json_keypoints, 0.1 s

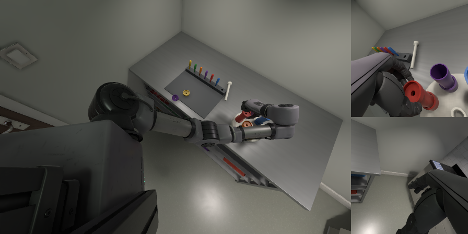R 486 -386 1226, 0 0 -100, 100 0 0, 96, tips 15 -12 123, 26 105 124, 5 106 125, -16 106 122, -40 102 103. L 619 297 998, -4 -1 -100, 7 -100 1, 41, tips 16 -18 124, 23 -73 126, 5 -74 125, -12 -43 56, -28 -40 52. Base. Head 81 66. Camera 169 59 1617, 6 40 -91, 99 -15 0
{"right": {"points": [485.8, -386.1, 1346.0, 427.8, -386.0, 1226.0, 543.8, -386.0, 1226.1], "thumb": [15.0, -12.1, 123.1], "index": [25.9, 105.4, 124.4], "middle": [5.0, 106.3, 125.3], "ring": [-16.1, 106.2, 121.7], "little": [-39.7, 102.0, 103.2]}, "left": {"points": [624.3, 298.2, 1117.9, 621.0, 266.4, 998.4, 617.0, 326.8, 997.7], "thumb": [15.7, -17.7, 124.5], "index": [22.8, -73.0, 125.7], "middle": [5.0, -73.5, 125.1], "ring": [-11.8, -42.8, 56.4], "little": [-27.7, -40.2, 51.6]}, "base": [0.0, 0.0, 0.000], "head": [1.422, 1.153]}

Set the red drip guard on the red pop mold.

{"right": {"points": [485.9, -386.1, 1346.2, 427.9, -386.0, 1226.1, 543.9, -386.1, 1226.2]}, "left": {"points": [624.9, 298.1, 1112.7, 620.4, 273.7, 993.0, 617.4, 319.6, 992.6], "thumb": [17.1, -33.1, 121.6], "index": [21.8, -65.1, 124.4], "middle": [5.0, -66.3, 123.0], "ring": [-11.6, -42.7, 56.6], "little": [-27.6, -39.9, 51.5]}}
